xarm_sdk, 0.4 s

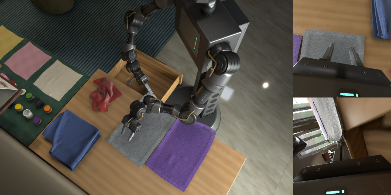R 357 -6 818, -26 84 -47, 14 -45 -88, 3. L 612 248 883, 52 31 -79, 43 -90 -8, 49. Base. Camera 667 831 2482, -15 -43 -89, -93 37 -3
right.set_servo_cartesian([357.4, -6.0, 817.7, -118.2, 0.0, 17.0])
right.set_gripper_position(20)
left.set_servo_cartesian([611.9, 247.5, 883.4, -174.5, -37.1, 22.0])
left.set_gripper_position(377)
base.move(0.0, 0.0, 0.0)

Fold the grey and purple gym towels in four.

right.set_servo_cartesian([357.5, -5.8, 817.8, -118.1, -0.1, 17.1])
right.set_gripper_position(0)
left.set_servo_cartesian([667.8, 222.6, 858.5, -178.0, -37.7, 27.2])
